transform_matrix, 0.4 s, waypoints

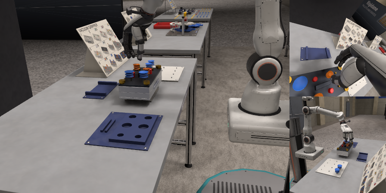R 605 -30 166, -1 1 -100, 75 -66 -2, 46, tips 21 33 176, 34 100 178, 9 100 178, -14 57 94, -30 56 84. Base. Camera 252 1203 468, 23 -90 -37, -97 -23 -4
matrix: 0.662 0.750 -0.011 0.605 0.750 -0.662 0.011 -0.030 0.001 -0.015 -1.000 0.166; gripper: 0.046; thumb: 0.021 0.033 0.176; index: 0.034 0.100 0.178; middle: 0.009 0.100 0.178; ring: -0.014 0.057 0.094; little: -0.030 0.056 0.084
base: 0.000 0.000 0.000

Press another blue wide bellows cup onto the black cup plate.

matrix: 0.594 0.804 -0.003 0.612 0.804 -0.594 0.000 -0.175 -0.002 -0.002 -1.000 0.160; thumb: 0.021 0.033 0.177; little: -0.030 0.055 0.085
